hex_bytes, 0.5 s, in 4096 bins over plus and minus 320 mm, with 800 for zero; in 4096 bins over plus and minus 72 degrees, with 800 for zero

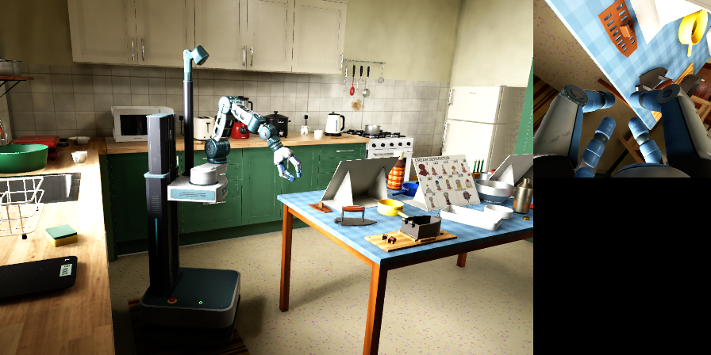R 159 439 1805, 56 81 -20, 42 -48 -77, 35, tips 0 -27 157, 27 0 157, 0 27 157, -27 0 157. Base. Camera 633, 1 24 97, 100 -3 0

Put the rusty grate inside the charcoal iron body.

9257C58FF97C858632C3D8007E780B81E80080C80081E80C7E280080C800800800
